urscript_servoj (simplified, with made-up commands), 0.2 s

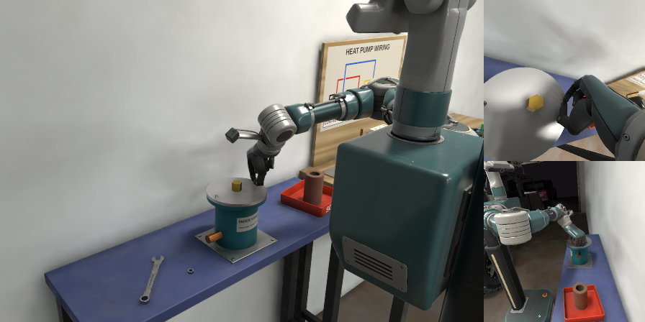R joints 95 47 -99 122 55 -94 105, 505 -138 927, -2 0 -100, 87 -50 -2, 2, tips 18 34 106, 18 58 109, 6 45 63, -10 42 56, -22 41 51. Torso joints 639. Camera -199 606 1407, 66 -65 -38, -69 -72 2
servoj([1.6574, 0.8172, -1.7202, 2.1323, 0.9671, -1.6415, 1.8382])
rq_move(249)
set_thumb([0.018, 0.034, 0.106])
set_index([0.018, 0.058, 0.109])
set_middle([0.006, 0.045, 0.063])
set_ring([-0.010, 0.042, 0.056])
set_little([-0.022, 0.041, 0.051])
set_torso([0.639])

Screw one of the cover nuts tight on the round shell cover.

servoj([1.6492, 0.7816, -1.7124, 2.1137, 0.9858, -1.7112, 1.9259])
rq_move(255)
set_thumb([0.019, 0.042, 0.102])
set_index([0.020, 0.047, 0.102])
set_middle([0.007, 0.044, 0.063])
set_little([-0.021, 0.041, 0.052])
